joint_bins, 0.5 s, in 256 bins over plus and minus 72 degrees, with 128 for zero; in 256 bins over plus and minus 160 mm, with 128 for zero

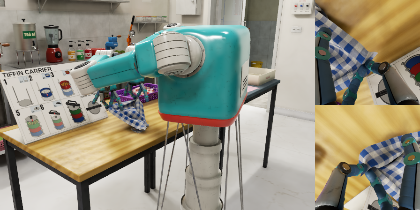R joints 82 58 -86 117 86 -75 4, 399 -200 99, 0 -1 -100, 32 95 -1, 0, tips 0 -9 121, 75 0 122, 0 4 119, -75 0 122. L joints 74 11 -61 76 -111 97 154, 450 -26 95, 0 -1 -100, 17 98 -1, 0, tips 0 3 124, 79 0 120, 0 -9 124, -85 0 118. Torso joints 427. Base. Camera -223 1017 469, 37 -88 -29, -92 -39 0

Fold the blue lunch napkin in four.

148 116 137 110 150 113 122 0 128 128 128 128 128 128 128 128 128 128 128 128 143 146 133 130 147 137 114 0 128 128 128 127 128 128 128 128 128 128 128 128 127 128 128 128
